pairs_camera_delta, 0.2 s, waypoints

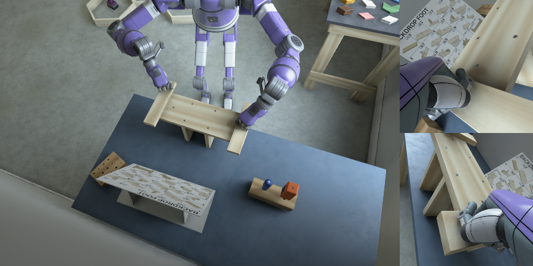R -162 -205 1225, 8 45 89, 47 77 -43, 0, tips 37 79 82, 20 42 63, 6 38 62, -10 38 59. L 199 -36 1117, 6 44 90, 83 -52 20, 0, tips 37 -82 83, 20 -43 64, 5 -40 63, -10 -38 59. Base. Camera 1194, -8 -41 -91

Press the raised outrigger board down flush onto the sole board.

R: position x=+1 y=+4 z=+17 rotation rx=+2.7 ry=-0.8 rz=-0.2 thumb thumb_x=+0 thumb_y=-3 thumb_z=+3 index index_x=+0 index_y=+0 index_z=+0 middle middle_x=+0 middle_y=+1 middle_z=+2 ring ring_x=+0 ring_y=+0 ring_z=+0 | L: position x=+2 y=+4 z=+10 rotation rx=+1.3 ry=+0.8 rz=-0.5 thumb thumb_x=-3 thumb_y=-2 thumb_z=-4 index index_x=+0 index_y=+1 index_z=+0 middle middle_x=+0 middle_y=+0 middle_z=+0 ring ring_x=+0 ring_y=+0 ring_z=+0 | base forward=+0 left=+0 turn_left=+0.0
